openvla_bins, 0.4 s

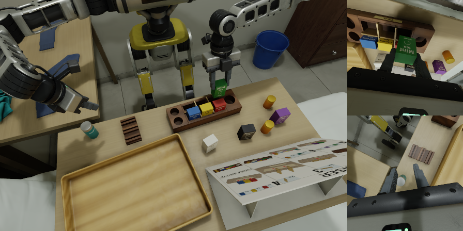R -261 -38 613, 29 16 94, 81 49 -33, 37. L 163 -112 700, 12 71 70, 96 -25 9, 42. Base. Camera 1471, -5 -51 -86

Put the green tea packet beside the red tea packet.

128 128 128 128 128 128 86 124 136 139 128 124 121 74 128 128 128
